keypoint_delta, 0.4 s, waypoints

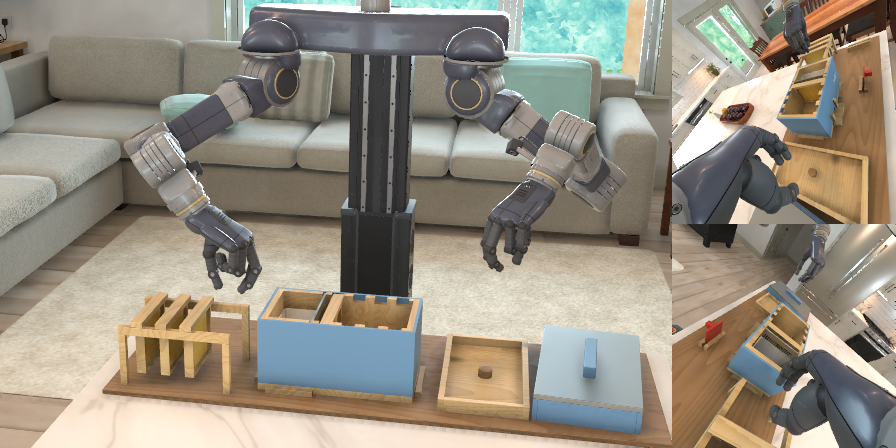R -168 614 1549, 0 100 -1, 99 0 -17, 27, tips 16 25 125, 24 68 126, 7 68 126, -10 40 65, -22 39 59. L 299 578 1581, 0 100 0, 82 0 57, 32, tips 15 -23 124, 24 -70 125, 7 -71 125, -10 -40 66, -22 -39 60. Base. Camera 792, 0 31 95, 100 -1 0

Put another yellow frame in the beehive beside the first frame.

R441516501498501502507500500t500499500i500500500m500500500r500500500l500500500 L499500500501499500500500500t500500500i500500500m500500500r500500500l500500500 B500500500
